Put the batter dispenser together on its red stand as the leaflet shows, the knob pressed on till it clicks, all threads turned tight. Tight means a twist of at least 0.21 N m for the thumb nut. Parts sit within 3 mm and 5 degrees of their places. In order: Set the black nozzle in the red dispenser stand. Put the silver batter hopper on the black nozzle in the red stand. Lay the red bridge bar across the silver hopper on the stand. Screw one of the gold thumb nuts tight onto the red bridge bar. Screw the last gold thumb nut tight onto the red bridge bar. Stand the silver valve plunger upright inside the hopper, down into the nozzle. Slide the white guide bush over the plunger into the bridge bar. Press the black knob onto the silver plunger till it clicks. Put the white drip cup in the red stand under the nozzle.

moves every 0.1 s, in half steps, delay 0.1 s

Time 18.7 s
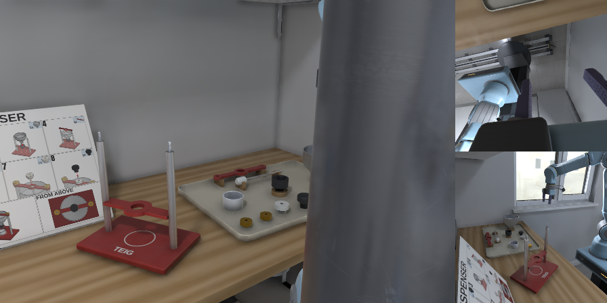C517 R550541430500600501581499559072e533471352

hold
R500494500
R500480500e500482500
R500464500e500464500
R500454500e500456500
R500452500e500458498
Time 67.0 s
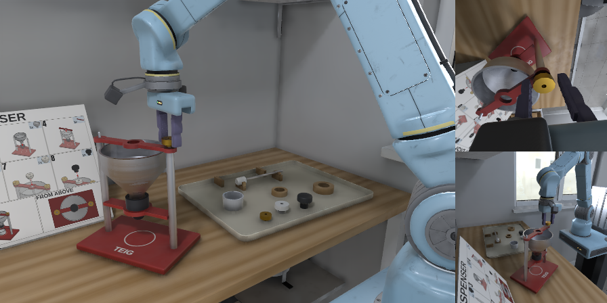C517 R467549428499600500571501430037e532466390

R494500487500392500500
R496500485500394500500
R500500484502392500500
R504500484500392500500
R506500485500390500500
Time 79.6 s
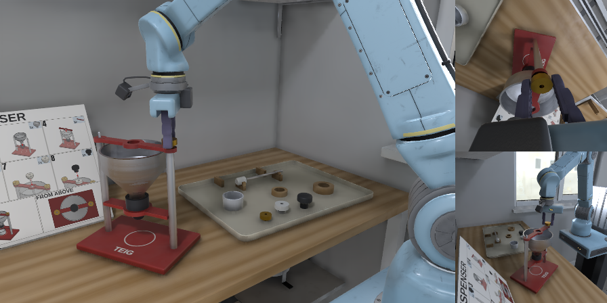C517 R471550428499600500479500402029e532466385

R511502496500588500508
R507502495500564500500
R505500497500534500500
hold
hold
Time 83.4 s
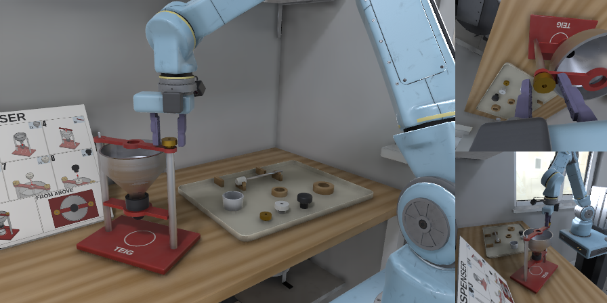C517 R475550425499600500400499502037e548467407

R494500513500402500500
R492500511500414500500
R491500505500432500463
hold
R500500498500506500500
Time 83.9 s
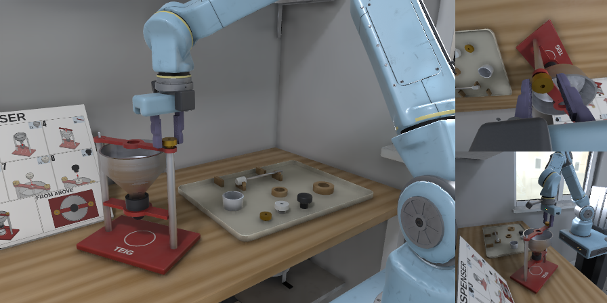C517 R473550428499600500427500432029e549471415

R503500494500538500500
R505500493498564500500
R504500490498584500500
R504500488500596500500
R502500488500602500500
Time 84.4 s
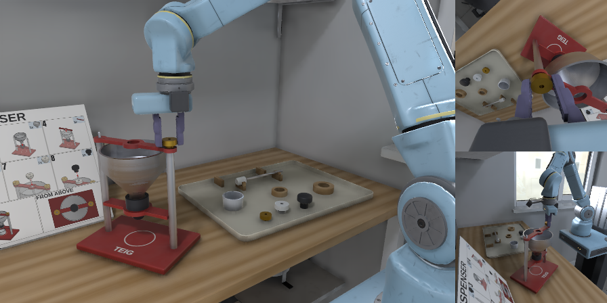C517 R474550426499600500402499479029e548469411

R500500488500602500500
R496500487500604500500
R494500489500604498500
R491500491500604498500
R489502492500604500500
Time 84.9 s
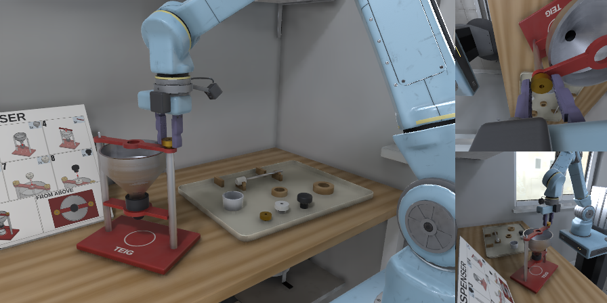C517 R473550422499600500428499569029e545466402

R489502494498602500500
R488502498498602500500
R488502500500602500500e485502492
R488502502500602500500
R487502504498602500500
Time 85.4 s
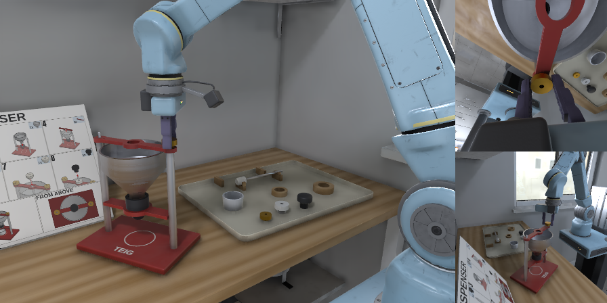C517 R470550421499600500517500599029e541465397

R489502506498606500500
R491502509498606500500
R492502511498608500500
R494502513498608500500
R498502514500608500500
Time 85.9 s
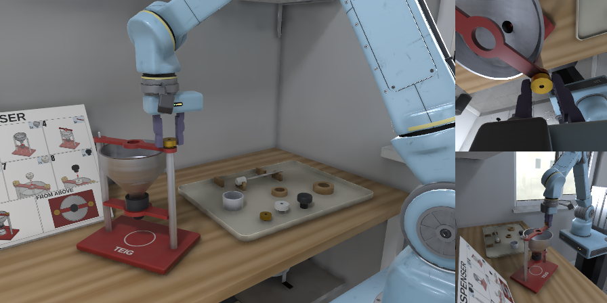C517 R467550424499600500596501528029e535466393

R500502514500610500500
R504502515500610500500
R506502513498608500500
R508502511498608500500
R511502510500606500500
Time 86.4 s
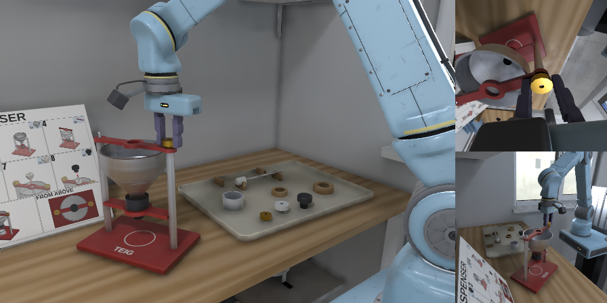C517 R468550427499600500573501432029e533466390

R513502508500610498500
R513502506498608498500
R514502502498606500500
R514502500500608500500e502496486
R512502498500602500510
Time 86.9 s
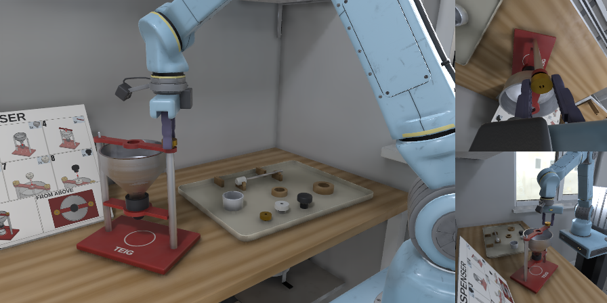C517 R471550428499600500479500402029e532465385

R511502496500588500508
R507500495498564500500
R505498497498534500500
R502500498500510500500
hold
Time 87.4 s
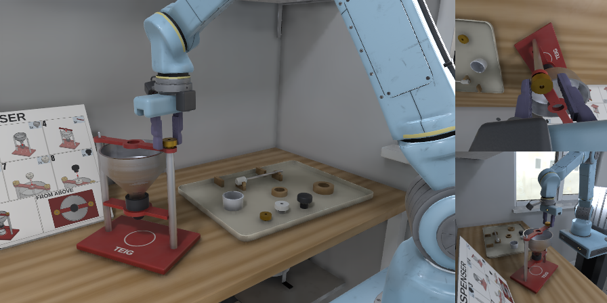C517 R473550428499600500435499424037e532465382

hold
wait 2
R497500506500470500500
R495500509500438500500
R491500509500414500500
R487500504500400500500
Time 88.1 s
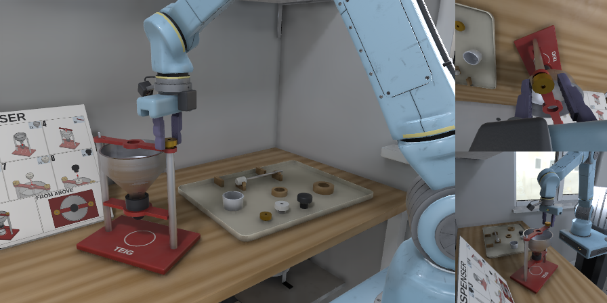C517 R472550429499600500461500408037e532465385

R484500502502394500500
R484500498502392500500
R485500494500392500500
R485500492500392500500
R487500490500390500500
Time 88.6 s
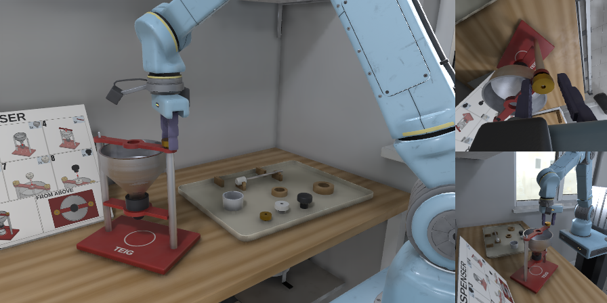C517 R468550429499600500550501413037e532466389

R492500487500392500500
R494500485500394500500
R498500484500392500500
R502500484500392500500
R504500484500392500500
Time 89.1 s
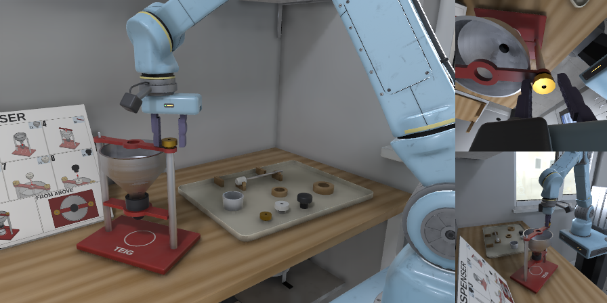C517 R466550425499600500600501509037e535466393

R506500485502390500500
R508500487500390500500e520498517
R512500490500390500500
R515500494500394500500
R515500494500396502500
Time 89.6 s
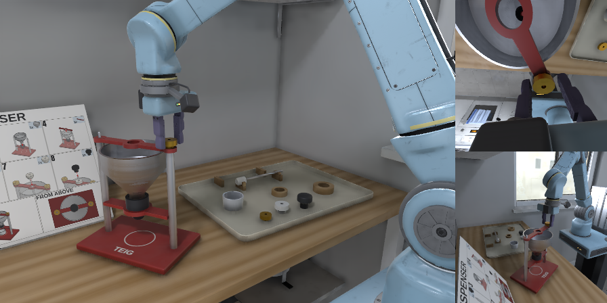C517 R468550421500600500543500590037e539466397

R514500498500398502500
R516500502500396500500
R516500504502396500500
R513500506500394500500
R511500510500398500500
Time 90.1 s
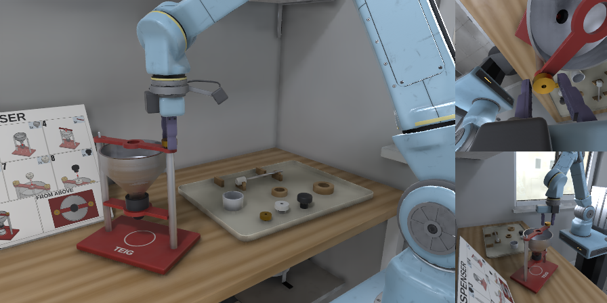C517 R473550421499600500448499585037e544465401

R510500514500396502500
R508500513500398502500
R506500515500394500500e515512535
R502500514500396500500e512514538
R498500516500396500500
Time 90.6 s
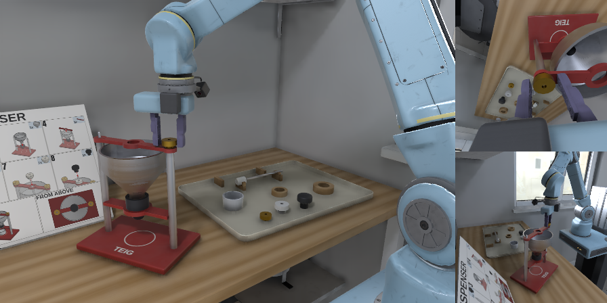C517 R475550425499600500400499502037e549468409

R494500513500400500500
R492502511500412500500
R493502507500434500463
R494500501
R498500498500504500500
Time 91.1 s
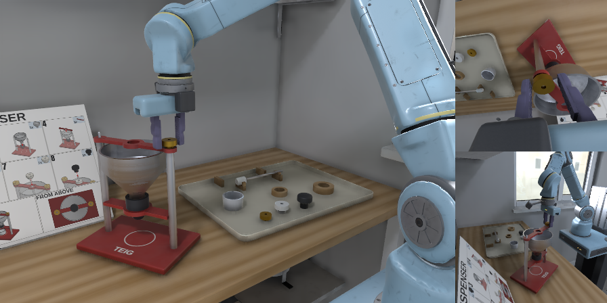C517 R473550428500600500427500432032e549471415

R503500496500538500500
R503500492500564500500
R504500490500586500500
R504500488500600500500
R502500488500604500500
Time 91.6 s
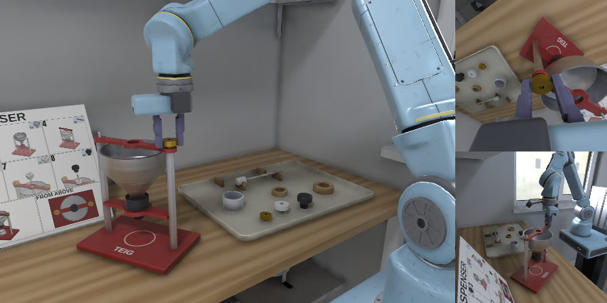C517 R474550426499600500405499470028e548469411

R498500488500604500500
R496500489500604500500
R494500489500606500500
R491500491500602500500
R491500493500604498500
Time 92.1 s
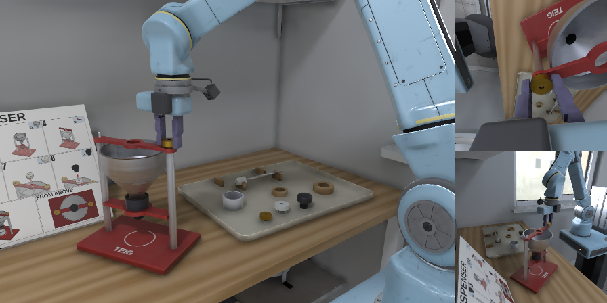C517 R473550423499600500423499564028e545466402

R489500494498606498500
R488500498498602500500
R488500500500606500500
R488500502500606500500e485504494
R487500504498606500500
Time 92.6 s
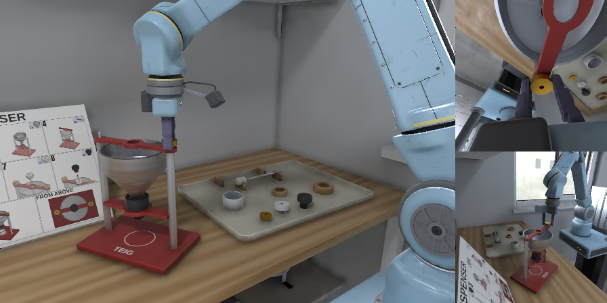C517 R470550421499600500510500599028e540465397

R489500506498606500500
R491500509500608500500
R492500511500608500500
R496500514500610500500
R498500512498600500500
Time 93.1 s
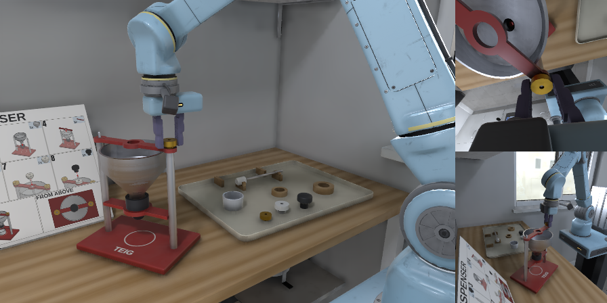C517 R467550424499600500594501534029e535466393

R500500510498584500500
R500500510500564500500
R501500506500550500500
R502500502500532500500
hold
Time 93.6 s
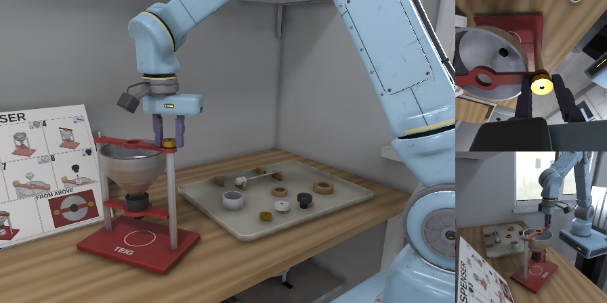C517 R467550426499600500596501471029e534467392

hold
R502500502500518500500
R501500504500530500500
R502500502500522500500
hold
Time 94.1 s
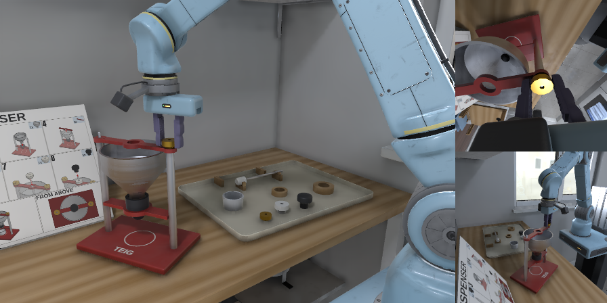C517 R467550427499600500590501457029e533467391

hold
R500500500500500500510
hold
hold
hold
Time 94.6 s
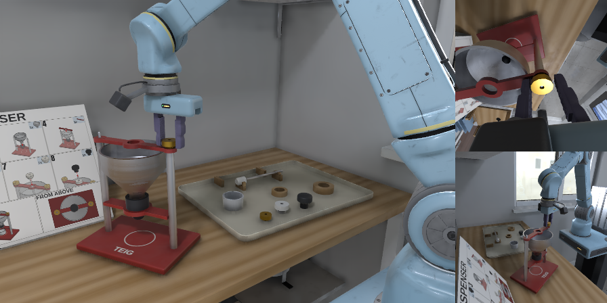C517 R467550427499600500590501456037e533467391

hold
hold
R498486500
R499470504500498500503
R522460516500486500500
R550466528498470498500
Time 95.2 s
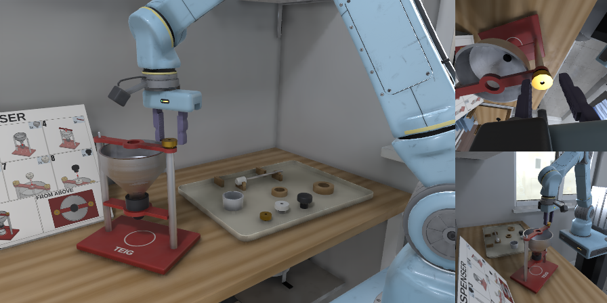C517 R467547427499600500590501456041e534466391

R573494538498454498500
R580530543500444500500
R576562542500442500500
R575580540500442500500
R571586537500442500500
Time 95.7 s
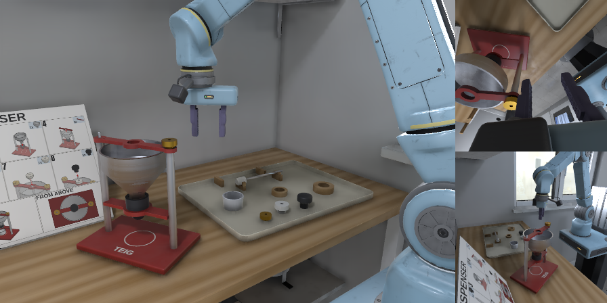C517 R487553438500600500600500504042e545463395

R569586535500442500500
R569588535500442500500
R569588537500442500500
R571586537500442500500
R571586537500442500500e521530572
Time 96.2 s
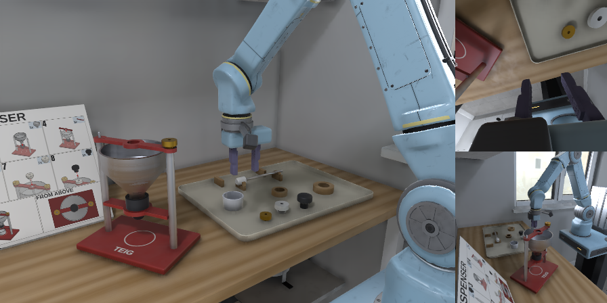C517 R505575447500600500586500551042e547467406

R566580534502448500500
R558572529502454500500
R541552521500466500500
R528534514500478500500
R515516508502488500500
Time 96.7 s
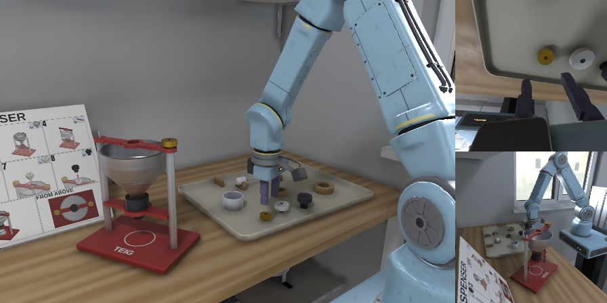C517 R522596455500600499552501585042e553476424

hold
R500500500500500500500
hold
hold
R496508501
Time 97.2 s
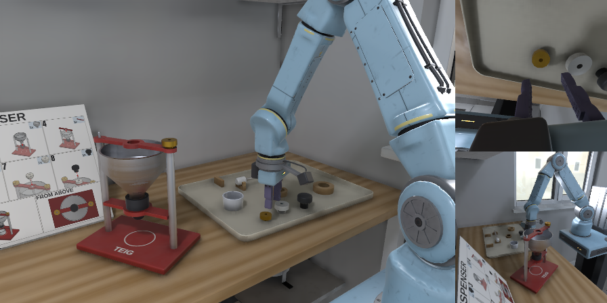C517 R523597456500600500549500587042e553477425

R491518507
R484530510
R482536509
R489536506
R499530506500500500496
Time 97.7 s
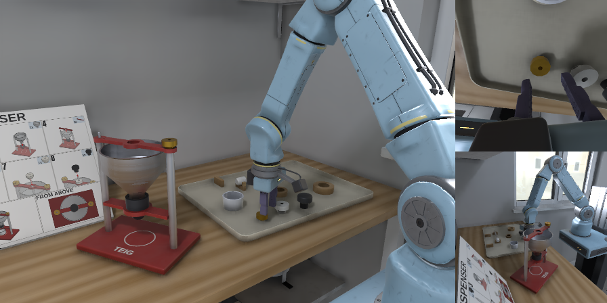C517 R520604458500600500549500587042e548482430

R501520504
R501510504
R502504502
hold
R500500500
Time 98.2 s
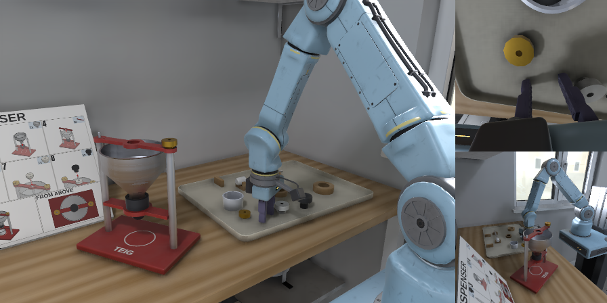C517 R520608459500600500549500587038e547485432

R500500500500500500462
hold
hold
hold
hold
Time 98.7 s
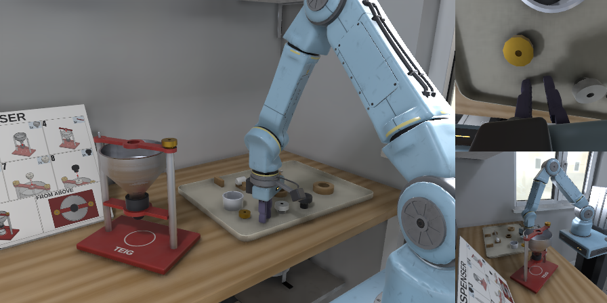C517 R520608459500600500549500587011e547485432

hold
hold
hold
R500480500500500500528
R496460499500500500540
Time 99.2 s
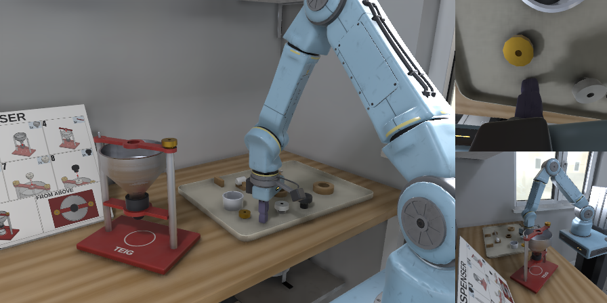C517 R520608459500600500549500587000e547485432

R480450497502500500540
R462454496500500500531
R454470495
R458488496
R476500496
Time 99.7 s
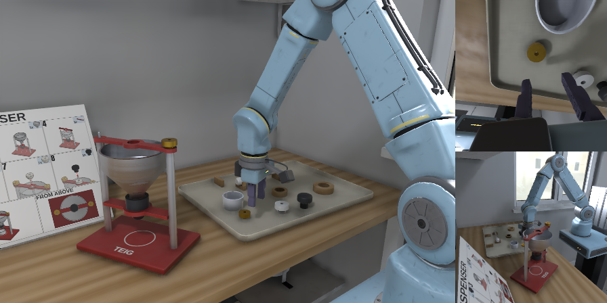C517 R512597458500600500549500587042e547479426

hold
hold
hold
R495508505
R491518509
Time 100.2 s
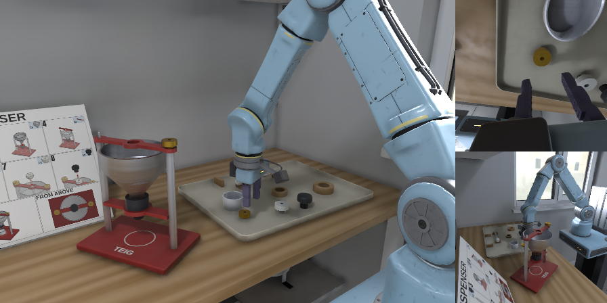C517 R510598458500600500550500587042e545480426

R484530512
R482536513
R488534510
R497530506502500500495
R501522504
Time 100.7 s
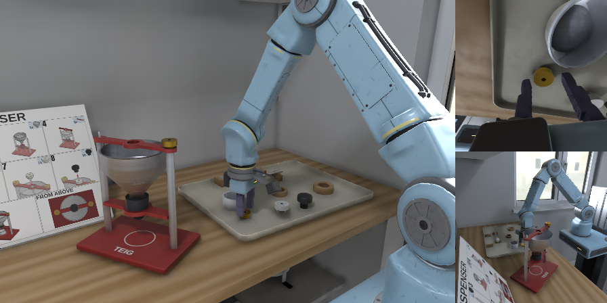C517 R507605461500600500549500587042e541486431

R501512504500500500500
R503504505
R502500502
hold
R500500500500500500463
